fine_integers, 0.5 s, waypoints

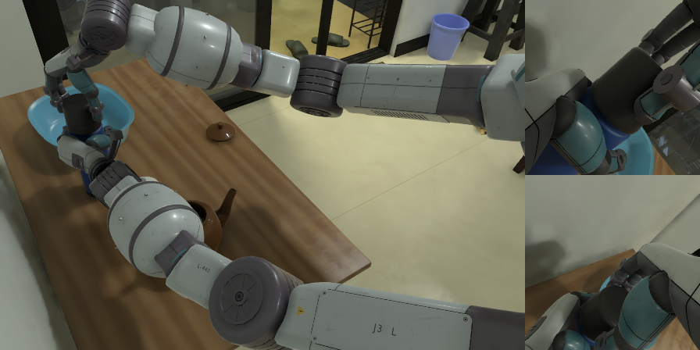R 995 -307 946, 0 0 -100, 97 -26 0, 67, tips 20 12 154, 34 99 155, 9 99 155. L 1006 -347 850, 20 -95 -24, -98 -20 -1, 26, tips 21 -24 151, 30 -78 153, 7 -63 152. Camera 454 429 1549, 12 -71 -69, -98 -20 4
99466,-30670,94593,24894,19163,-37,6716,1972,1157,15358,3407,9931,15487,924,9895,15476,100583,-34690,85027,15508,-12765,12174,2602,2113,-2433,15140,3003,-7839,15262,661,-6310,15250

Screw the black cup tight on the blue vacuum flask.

99558,-30761,94523,26667,16703,-19,5003,2431,4162,14926,3192,8512,15255,817,8248,15048,100566,-34734,84822,15494,-12700,12175,1137,2098,-4542,14854,2970,-6899,15062,697,-5160,14697
